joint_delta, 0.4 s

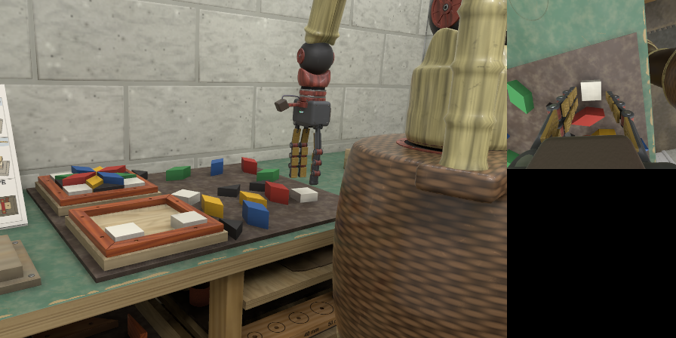R joints 25 10 43 106 3 20 85, 448 -178 936, 0 1 -100, -92 39 0, 62. Torso joints 343. Base. Camera -138 673 1186, 65 -73 -23, -74 -67 5

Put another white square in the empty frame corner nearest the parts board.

R498503503499491492509500 B500500500
